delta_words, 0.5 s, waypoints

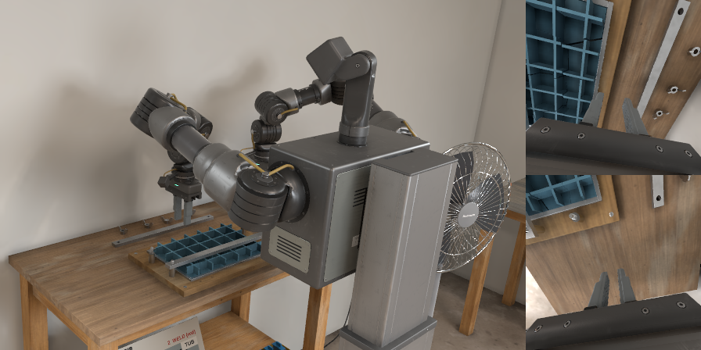R 50 707 1809, 0 100 0, -69 0 72, 17. L -174 734 1652, 1 100 -1, -69 1 72, 34. Base. Camera 808, 3 33 94, 100 -8 0

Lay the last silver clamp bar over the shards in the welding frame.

R right 0 tipaway 0 L left 53 down 38 away 57 tipleft 1 B500500500
